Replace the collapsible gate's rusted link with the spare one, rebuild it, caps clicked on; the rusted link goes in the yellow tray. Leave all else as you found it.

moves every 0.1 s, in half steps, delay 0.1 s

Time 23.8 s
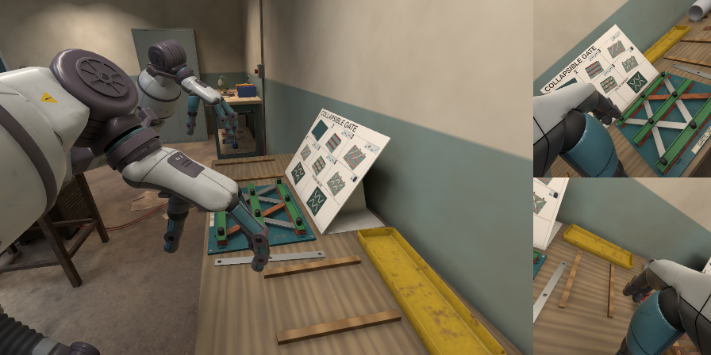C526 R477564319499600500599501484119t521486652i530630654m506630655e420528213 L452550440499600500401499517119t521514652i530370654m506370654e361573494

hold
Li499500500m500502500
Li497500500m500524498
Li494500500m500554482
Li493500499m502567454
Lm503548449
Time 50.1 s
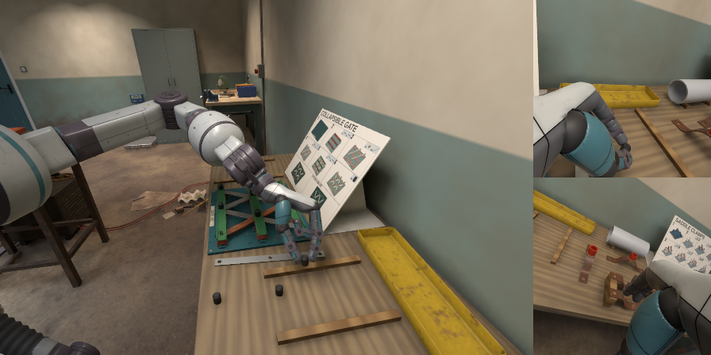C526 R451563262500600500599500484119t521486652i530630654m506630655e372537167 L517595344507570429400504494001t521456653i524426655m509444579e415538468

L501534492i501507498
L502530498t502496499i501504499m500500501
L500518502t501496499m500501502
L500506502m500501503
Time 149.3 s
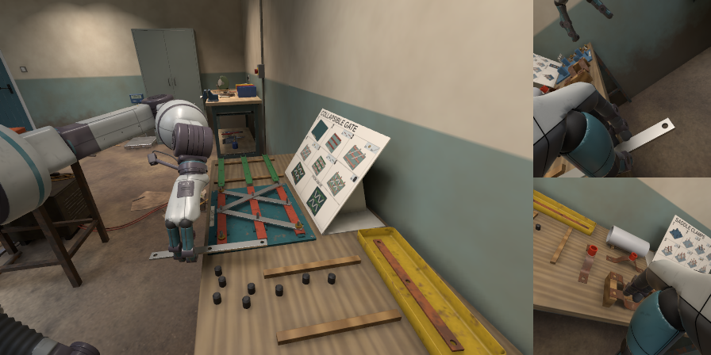C526 R451564262499600500599501484119t521486652i530630654m506630655e372537167 L454592355499600494484506598014t521459652i534425655m508424654e397540481

L566480570500458500500
L578496587500452500500
L585498592500450500500
L577500583500450498500
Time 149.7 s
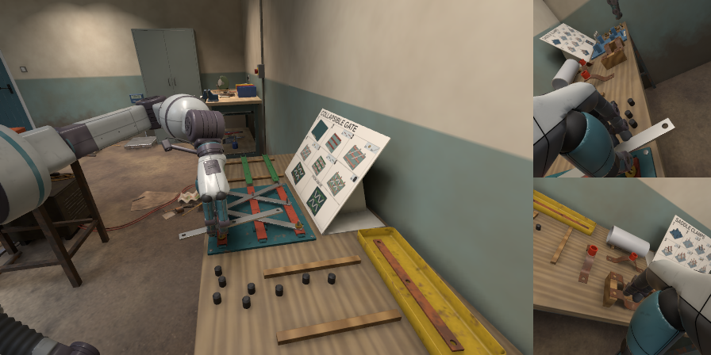C526 R451563262500600500599500484119t521486652i530630654m506630655e372537167 L470590372500600493452506587014t521459652i534425655m508424654e388542486

L563502568502454498500
L547506548502472498500
L530514530
L514512514
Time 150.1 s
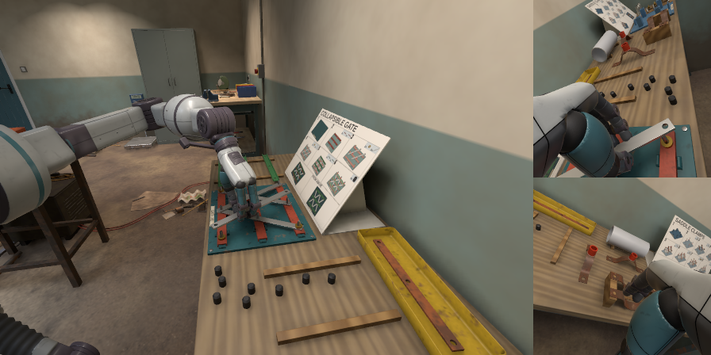C526 R451563262500600500599500484119t521486652i530630654m506630655e372537167 L481592384501600493434506575014t521459652i534425655m508424654e384543488

L504504503502500498500
Li497516494
hold
hold
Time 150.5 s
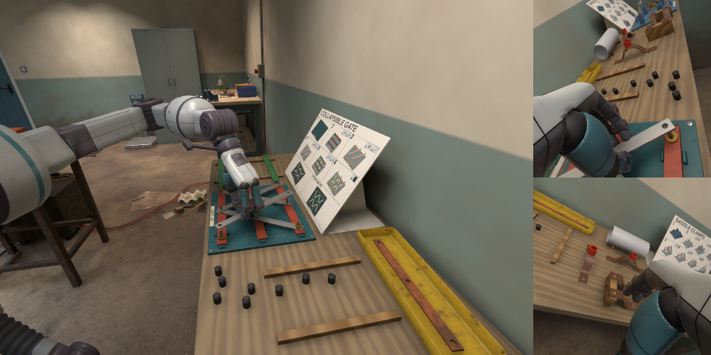C526 R451563262499600500599501484119t521486652i530630654m506630655e372537167 L481592384502600494434506575014t521459652i533425654m508424654e384543488

L500504500500498500500
L498510500498496502500
L498512500
L500510500500498500500e502508500
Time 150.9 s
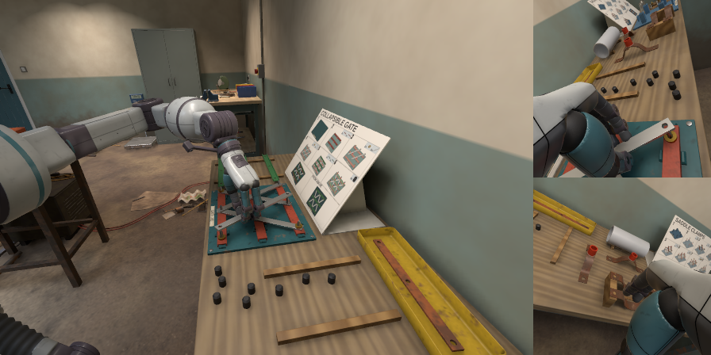C526 R451563262499600500599501484119t521486652i530630654m506630655e372537167 L481594384501600493432506574014t521459652i533425654m508424654e384544488

L500508500e502510500
L500506500
L500508500
L500510500
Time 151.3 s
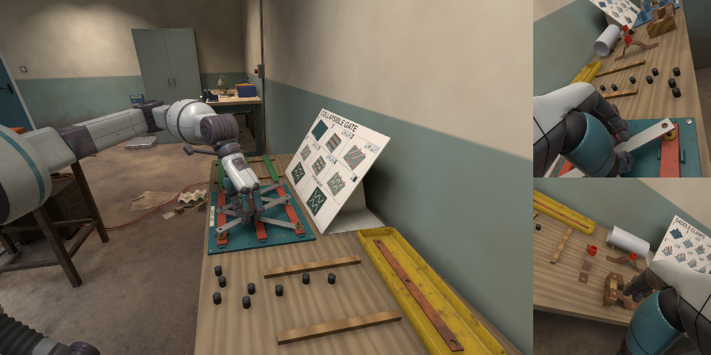C526 R451563262500600500599500484119t521486652i530630654m506630655e372537167 L481596384501600493432506573014t521459652i533425654m508424654e384545488

L500510500
L500512500
L500514500
L500512500
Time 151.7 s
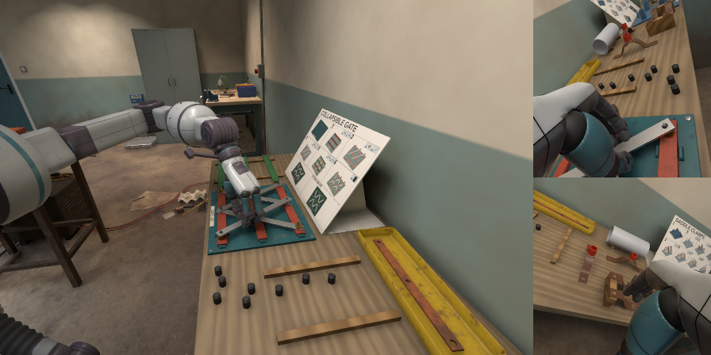C526 R451563262499600500599501484119t521486652i530630654m506630655e372537167 L481599384501600493432506573014t521459652i533425654m508424654e384545488

hold
hold
hold
hold
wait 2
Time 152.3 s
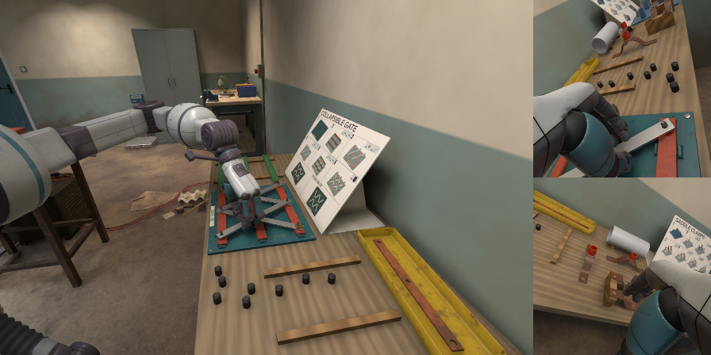C526 R451563262499600500599501484119t521486652i530630654m506630655e372537167 L481600384501600493432506573014t521459652i533425654m508424654e384546488

hold
L498500500t502486496i499508497m500507497
Lt499500500i500501500m500501500
L500500500t500501500i500499500m500499500
hold
Lt500500499i500499500m500499500
L500496500i500499500m500499500
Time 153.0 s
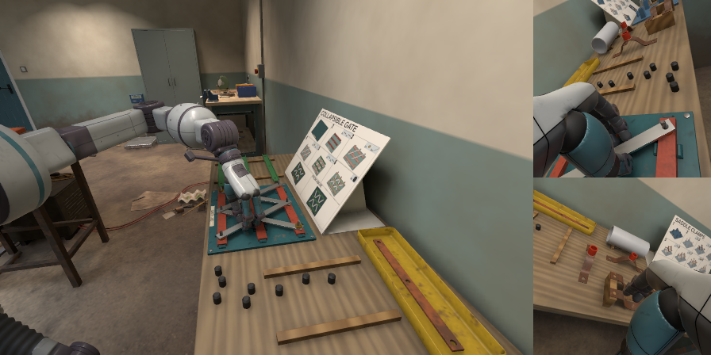C526 R451563262499600500599501484119t521486652i530630654m506630655e372537167 L481600384501600493432506573018t521462653i533423655m508423654e384546488

L500482500t500504500i500495500m500495500
L501468504t500509501i500491500m500491500
L504460530m500493500
L508460558500498500500
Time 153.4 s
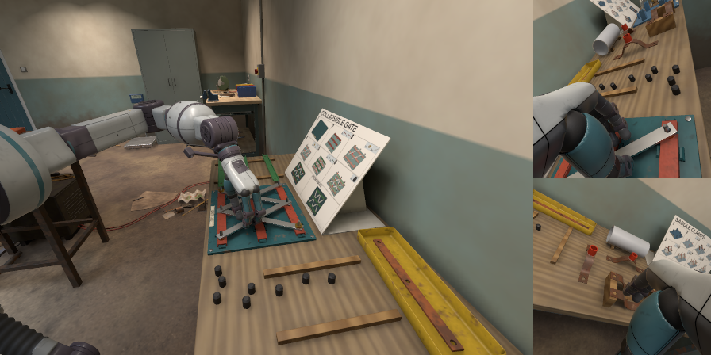C526 R451563262499600500599501484119t521486652i530630654m506630655e372537167 L482595385501600493432506573031t521467653i533417655m508416654e383545489

L511474583500482500500t501502500
L515490601500466500500m501500500
L517496615502462500500
L518498625502466500500
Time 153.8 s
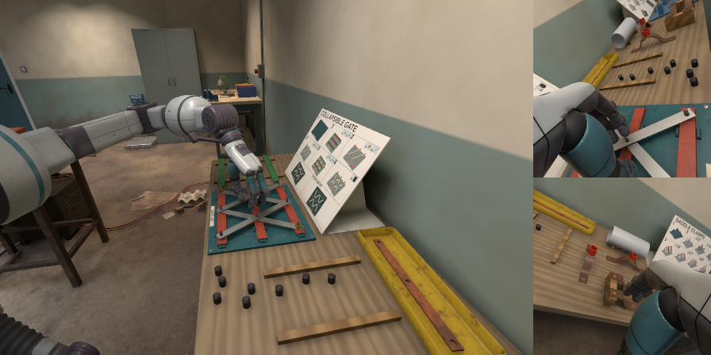C526 R451563262500600500599500484119t521486652i530630654m506630655e372537167 L484590405503600493421506561036t522470653i533414655m509414654e371550493

L521500628502466500500
L521500630504466499500
L521500630504468499500
L519498631504468499500
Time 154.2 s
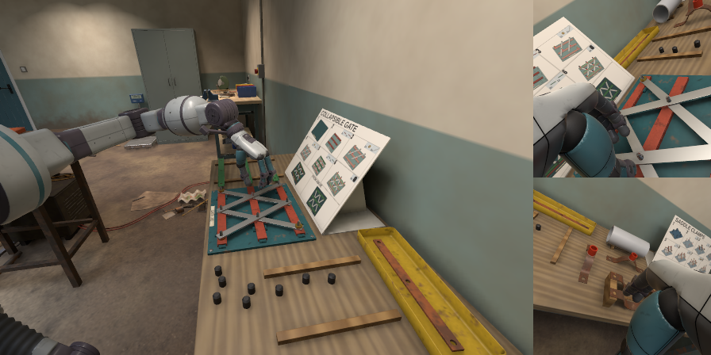C526 R451563262500600500599500484119t521486652i530630654m506630655e372537167 L489590433504600495408505540036t522470653i533414655m509414654e361555496

L519498629504468499500e471512508
L521500628502468498500e476508505
L521500630504466497500e486506502
L521500630504466499500e490504501
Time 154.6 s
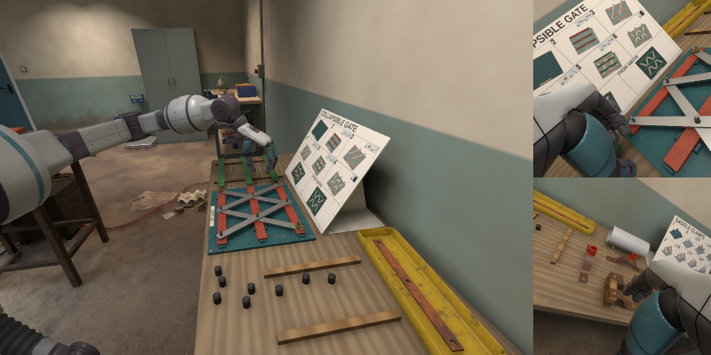C526 R451563262500600500599500484119t521486652i530630654m506630655e372537167 L493590461505600497402506517036t522470653i533414655m509414654e356558496

L521498626504466499500e500500500
L520502620504466499500e502498500
L518510607504470497500e504496501
L515520587504478497500
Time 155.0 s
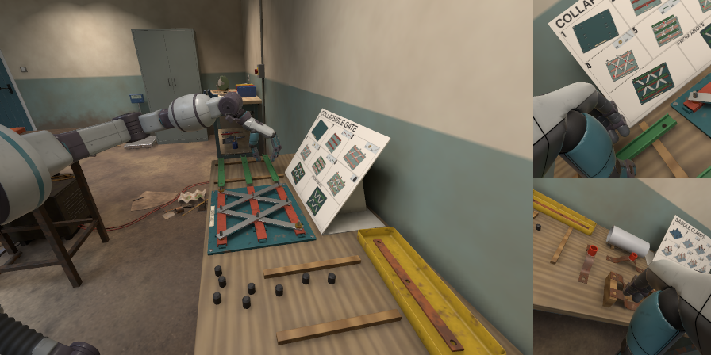C526 R451563262500600500599500484119t521486652i530630654m506630655e372537167 L497591491506600500401506489036t522470653i533414655m509414654e356557496

L511530557504488499500
L508532529
L503522510
hold
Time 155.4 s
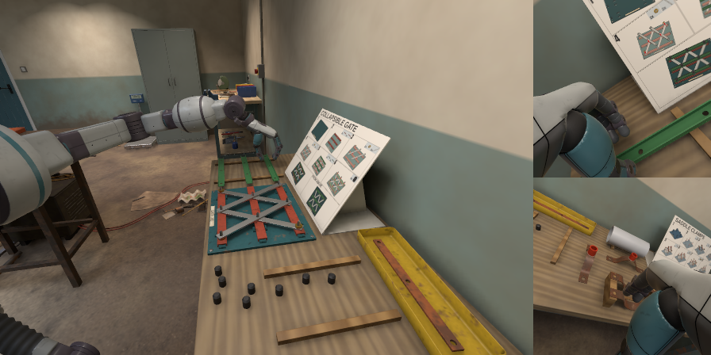C526 R451563262500600500599500484119t521486652i530630654m506630655e372537167 L499597499505600501401506484036t522470653i533414655m509414654e356557496

hold
L500522500500498498500t500498500i501502500m500502500
L500540500t500495500i501505500m500505500
L500534500498498500500i500505500
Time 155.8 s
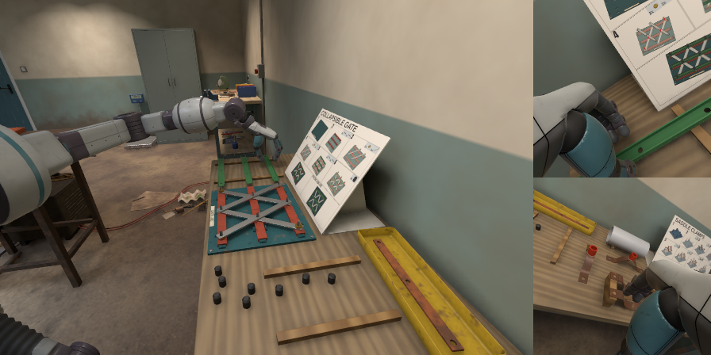C526 R451563262500600500599500484119t521486652i530630654m506630655e372537167 L498600499506600501402506483034t522470653i534415655m509415654e355558496

Lt500496500i500506500m500505500
L500502498t499496500i500506500m500505500
Li500506500m500505500
Lt500499500i500500499m500499500
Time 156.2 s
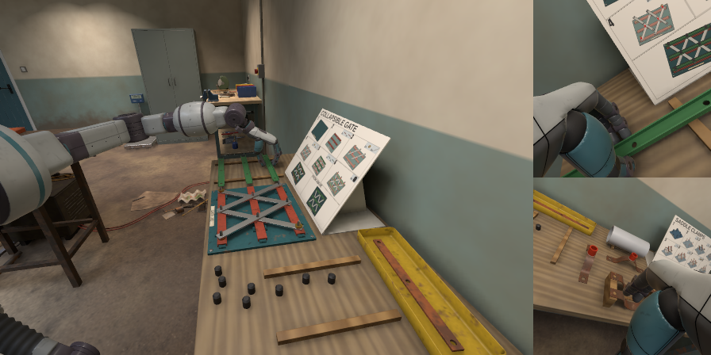C526 R451563262499600500599501484119t521486652i530630654m506630655e372537167 L499603498506600501402506483023t521465653i534422655m509422655e355558496

Lt501489497i499506498m499504498
Lt502478493i498511496m499510495
Lt503469489i497516495m499515494
Lt503471489
Li498516495
hold
L500498502496500499500t503471490
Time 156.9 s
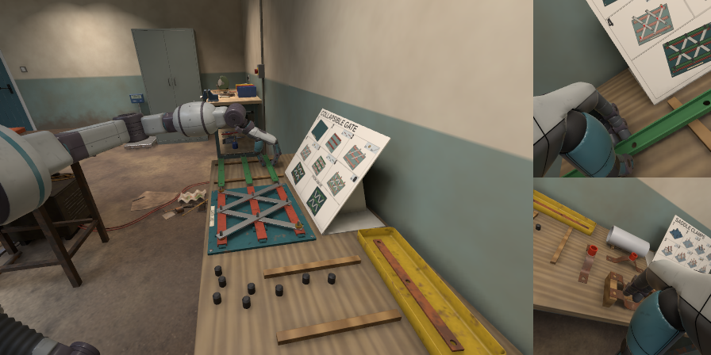C526 R451563262499600500599501484119t521486652i530630654m506630655e372537167 L498603499506600501402506483019t522462652i534423655m509423654e355558497

L500496502
L500494502496500499500
L500488500
L500482498
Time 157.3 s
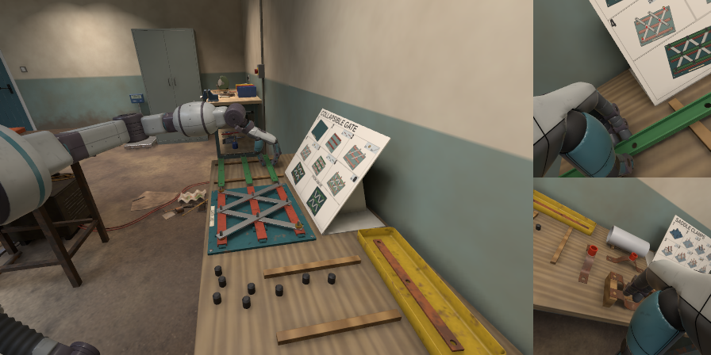C526 R451563262499600500599501484119t521486652i530630654m506630655e372537167 L499602499507600498402507483019t521462653i534423655m509423654e355558497

L499470496
L501456490
L507450459
L514454422
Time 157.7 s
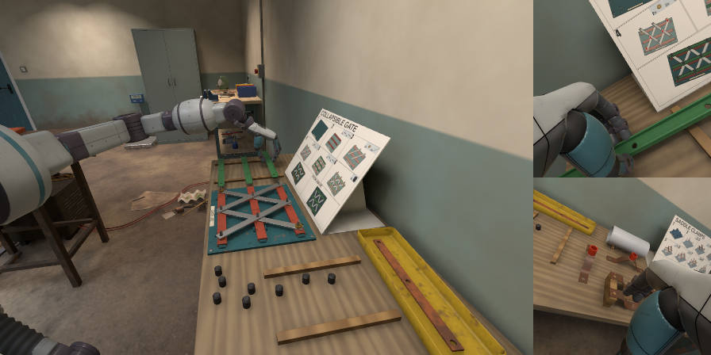C526 R451563262499600500599501484119t521486652i530630654m506630655e372537167 L499595497507600498402507482019t521462653i534423655m509423654e356558496

L518472393
L520490378
L522498372
L522498372
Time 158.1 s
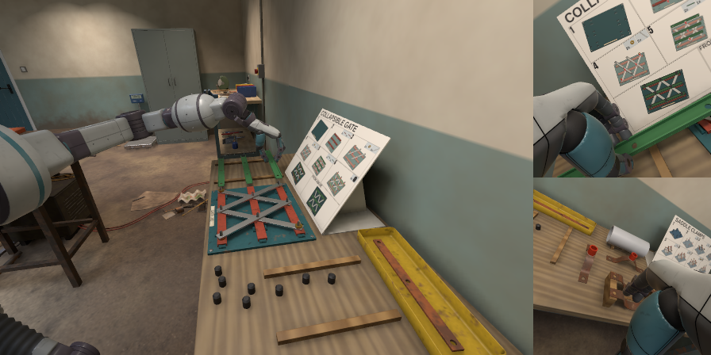C526 R451563262499600500599501484119t521486652i530630654m506630655e372537167 L503590473507600498402507482019t521462653i534423655m509423654e364554495

L520498372
L520498372
L522498374
L522498374e569472475
